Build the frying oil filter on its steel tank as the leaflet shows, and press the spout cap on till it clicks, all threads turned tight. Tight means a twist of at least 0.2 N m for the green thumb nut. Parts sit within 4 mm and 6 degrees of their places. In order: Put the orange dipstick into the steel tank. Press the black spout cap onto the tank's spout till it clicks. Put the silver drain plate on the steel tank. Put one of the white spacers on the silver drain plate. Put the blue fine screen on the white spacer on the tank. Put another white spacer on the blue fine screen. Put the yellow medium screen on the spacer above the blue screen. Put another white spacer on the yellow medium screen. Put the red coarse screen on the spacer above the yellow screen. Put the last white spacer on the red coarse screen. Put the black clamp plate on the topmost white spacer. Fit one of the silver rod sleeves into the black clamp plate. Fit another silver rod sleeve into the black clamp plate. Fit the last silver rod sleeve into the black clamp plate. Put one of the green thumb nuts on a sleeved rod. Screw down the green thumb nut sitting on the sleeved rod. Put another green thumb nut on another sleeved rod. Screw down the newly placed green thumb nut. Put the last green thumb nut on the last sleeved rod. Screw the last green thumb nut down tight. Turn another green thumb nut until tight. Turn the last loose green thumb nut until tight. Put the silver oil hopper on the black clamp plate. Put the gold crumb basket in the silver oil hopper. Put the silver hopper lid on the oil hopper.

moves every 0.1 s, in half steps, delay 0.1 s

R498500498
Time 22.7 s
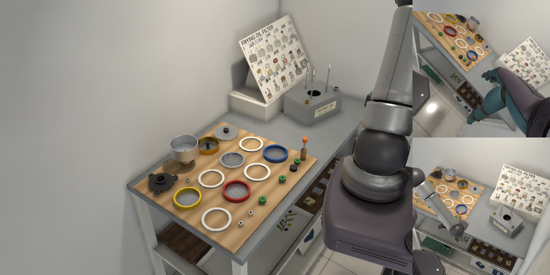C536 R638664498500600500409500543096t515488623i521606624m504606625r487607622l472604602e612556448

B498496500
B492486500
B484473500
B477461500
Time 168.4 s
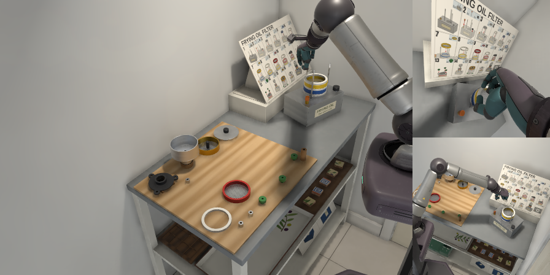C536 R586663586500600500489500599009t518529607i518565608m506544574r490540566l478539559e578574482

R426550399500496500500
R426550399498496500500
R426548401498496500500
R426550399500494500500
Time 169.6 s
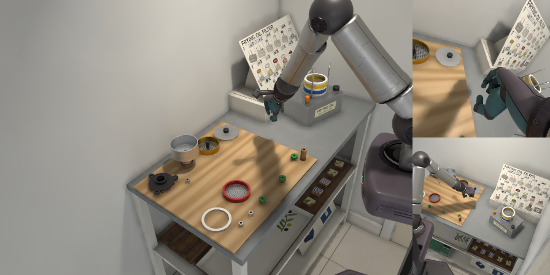C536 R546689535500600500481500598009t518529607i518565608m506544574r490540566l478539559e569566459

R426550399500496500500
R426550401500496500500
R426550401498496500500
R426550401500496500500
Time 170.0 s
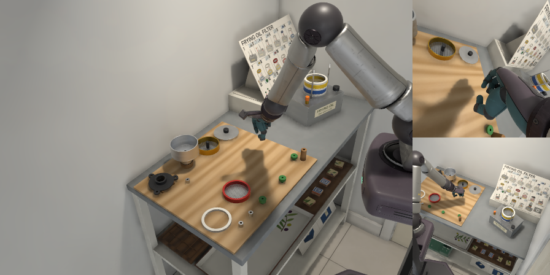C536 R531700516500600500479500598009t518529607i518565608m506544574r490540566l478539559e559572449

R426550401500494500500
R428550401
R428550403500496500500
R428550403
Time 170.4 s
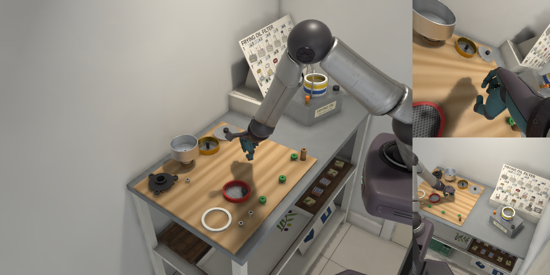C536 R520707501500600500476500597009t518529607i518565608m506544574r490540566l478539559e553576443

R433546411
R444538424
R462526447
hold
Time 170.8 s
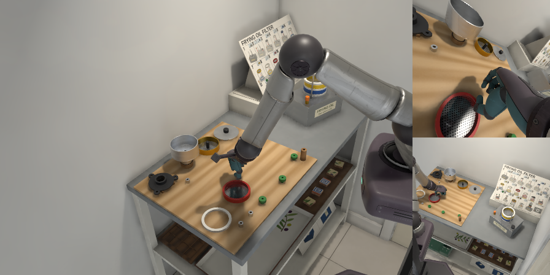C536 R507715485500600500475500597009t518529607i518565608m506544574r490540566l478539559e548584438

R495504490
hold
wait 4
R504500506
hold
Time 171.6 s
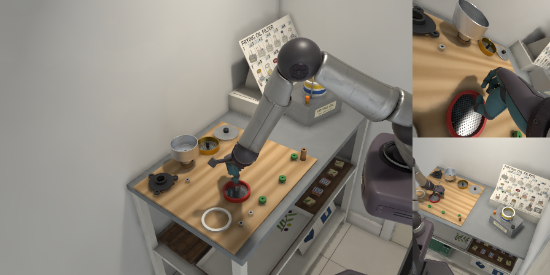C536 R506716484500600500475500597009t518529607i518565608m506544574r490540566l478539559e547584438

hold
R502498502
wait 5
R504514500
R504530500e483528487
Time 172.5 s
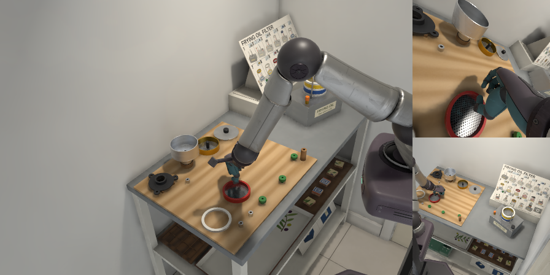C536 R506716484500600500475500597009t518529607i518565608m506544574r490540566l478539559e547584438

R504536500
R502530500
R502522500
R504516502
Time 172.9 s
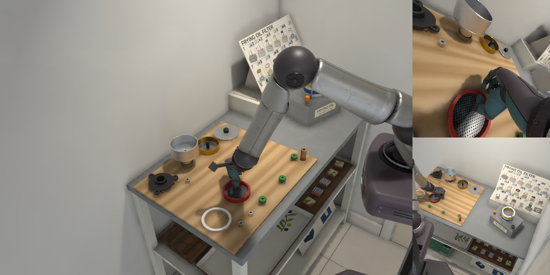C536 R506722484500600500475500597009t518529607i518565608m506544574r490540566l478539559e544590436

R504510502
hold
R502500500
Rt500505500i500495500
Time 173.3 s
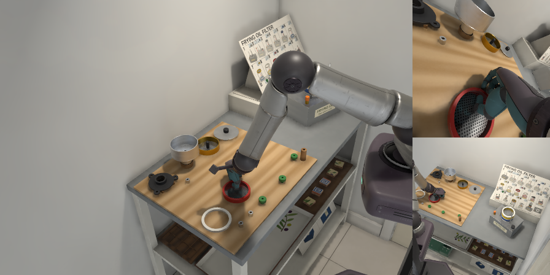C536 R507724484500600500475500597009t518529607i518565608m506544574r490540566l478539559e543591436

hold
Ri501495500
Ri501495500
Rt500501500i501495500
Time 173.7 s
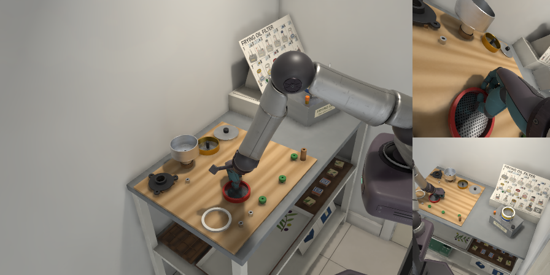C536 R507724484500600500475500597002t518534607i518560608m506544574r490540566l478539559e543591436

Rt500502500i500495500
Rt500503500i500495500
Rt500503500i500495500
Rt500499499i500499499
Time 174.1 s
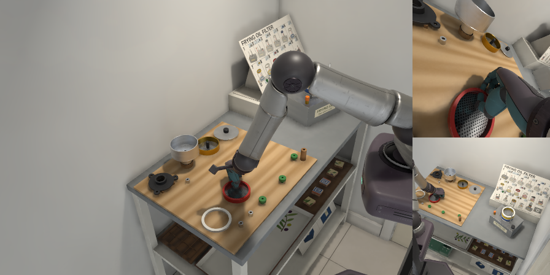C536 R507724484500600500475500597000t518536607i519554609m506544574r490540566l478539559e543591436

Rt501502497i501497497m500500498r500500498l500501499
Rt501505496i501495496m500500497r500500497l501500497
Rm500500497r500500497l501501497
Rt500505498i501495498m500500497r500500497
R502492502m500500497r500500497l501501498
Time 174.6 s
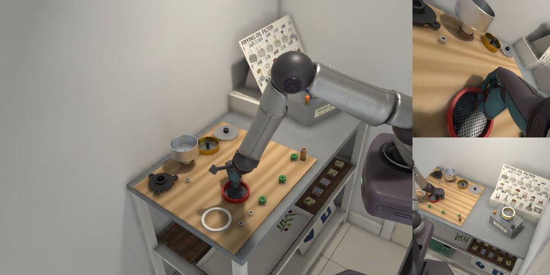C536 R507724484500600500475500597000t518536606i519553607m507544571r490540563l479540556e543591436

R502482502m500500497r500500497l500500498
R502468502m500500497r500500497l500500498
R504460502
R504468500m500500497r500501497l500501498
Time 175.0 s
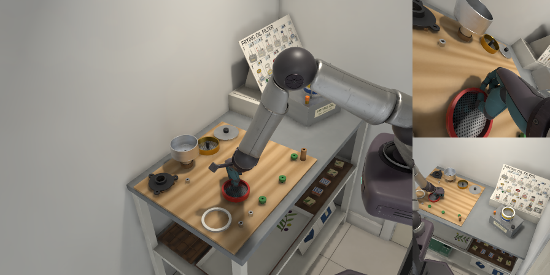C536 R506720484500600500475500597000t518536606i519553608m507544567r490540560l479540554e544589436

R504482500
R502494500498498500500m500500497l500501498
hold
Rm500501498r499501499l500501499
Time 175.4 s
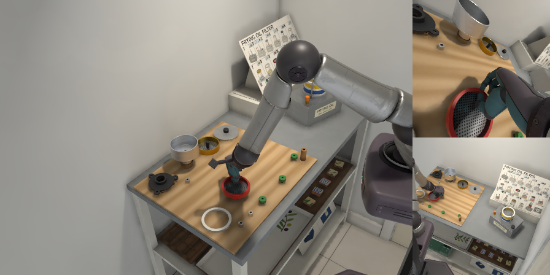C536 R507717484500600500475500597000t518536606i519553608m507544564r490541557l478541552e546585437

hold
R509486509
R520466525r500502499
R538446547
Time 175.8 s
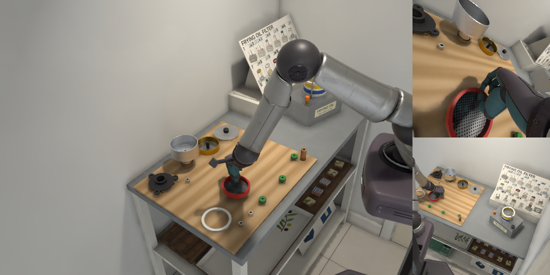C536 R507717485500600500475500597000t518536606i519553608m507545563r490542556l478542551e547585438

R556438570e536450519
R569438587500498500500e538452523
R574442597e536458525
R576444600500498500500e537462533
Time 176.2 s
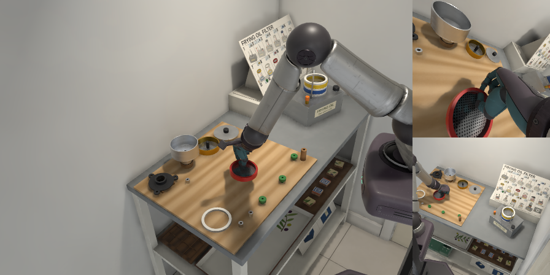C536 R516706497500600500474500597000t518536606i519553608m507545563r490543556l478542551e552577441

R578448600500496500500
R580450600
R580450600500496500500
R578448600
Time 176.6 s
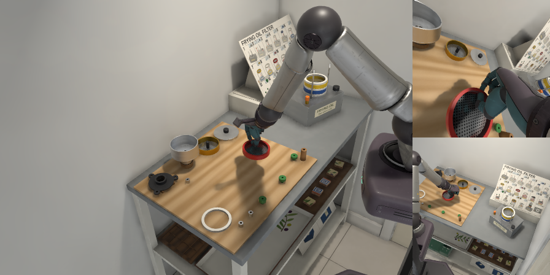C536 R531696516500600500472500596000t518536606i519553608m507545563r490543556l478542551e562569451

R578450600500496500500
R578450598
R578450598500496500500
R578448600
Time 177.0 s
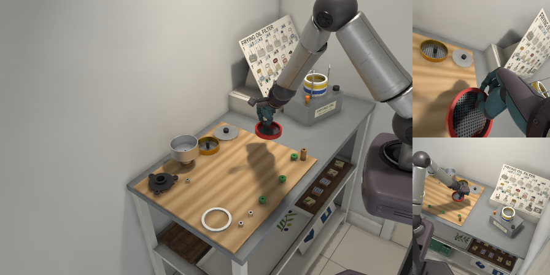C536 R542689531500600500470500595000t518536606i519553608m507545563r490543556l478542551e571564460

R578448600500496500500
R578448600
R578448598500496500500
R578448598
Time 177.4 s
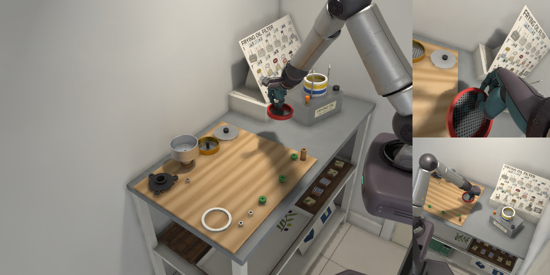C536 R557679551500600500468500595000t518536606i519553608m507545563r490543556l478542551e584561470

R578448598500496500500
R578448598e533508540
R578448598500496500500e529512540
R576448598e527518542
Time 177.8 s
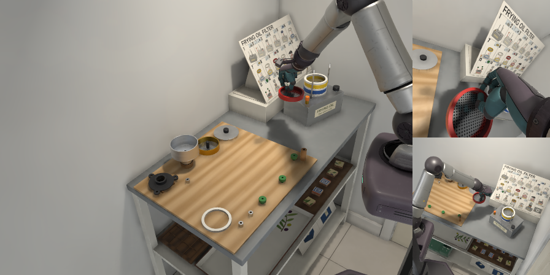C536 R570671568500600500466501594000t518536606i519553608m507545563r490543556l478542551e590562476

R576448598502496502500e528522546
R578450598e530526550
R578448598502496502500
R578450596500496500500
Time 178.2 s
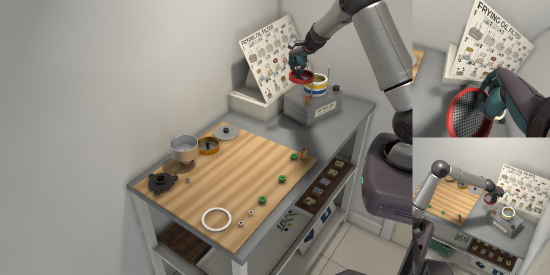C536 R583662585500600500464500593000t518536606i519553608m507545563r490543556l478542551e595566484

R578450598500496500500
R578456598
R578468600
R569490587
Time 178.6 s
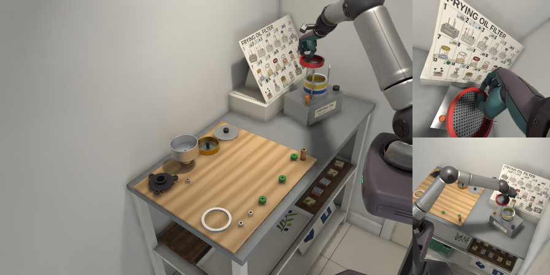C536 R595656601500600500462500593000t518536606i519553608m507545563r490543556l478542551e600572492

R553518564
R531530536502498500500
R513522515
hold
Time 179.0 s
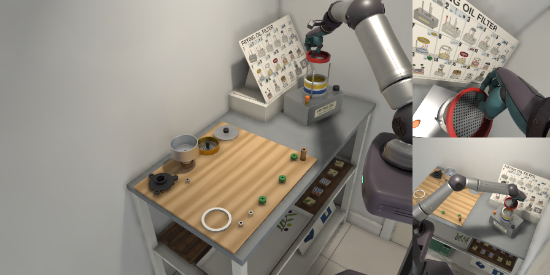C536 R603658612500600500462500592000t518536606i519553608m507545563r490543556l478542551e607582502

hold
hold
hold
hold
R502498494
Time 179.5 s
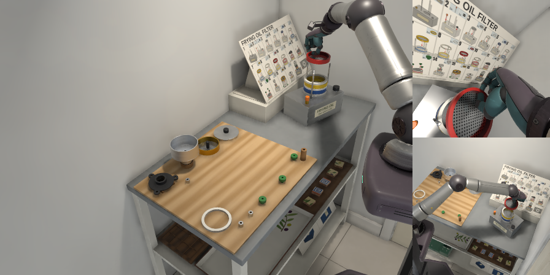C536 R603659612500600500461500592000t518536606i519553608m507545563r490543556l478542551e607583503

hold
R502496494
hold
hold
hold
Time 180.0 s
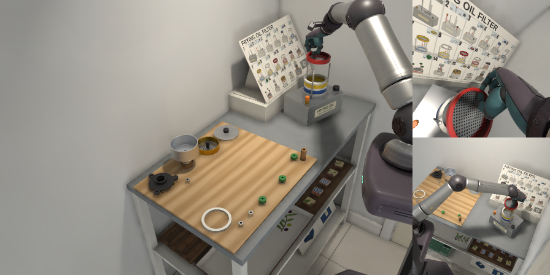C536 R604659612500600500462500592000t518536606i519553608m507545563r490543556l478542551e607583503

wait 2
R500506496
R500516496
R500524494498500500500
R502526496
R502528496
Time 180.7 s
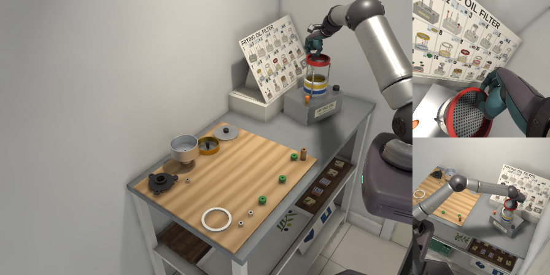C536 R603663611500600500462500592000t518536606i519553608m507545563r490543556l478542551e607584503

R502532498
R502548498
R502564496e497528514
R502572496
